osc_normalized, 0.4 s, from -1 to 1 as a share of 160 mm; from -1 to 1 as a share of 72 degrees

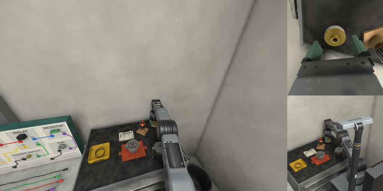R 675 -133 52, -1 0 -100, -57 82 1, 84. Base. Camera 28 143 673, 86 -23 -46, -25 -97 0

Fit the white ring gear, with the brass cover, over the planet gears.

[0.000, 0.000, -0.045, 0.000, 0.000, 0.000, -0.78, 0.000, 0.000, 0.000]
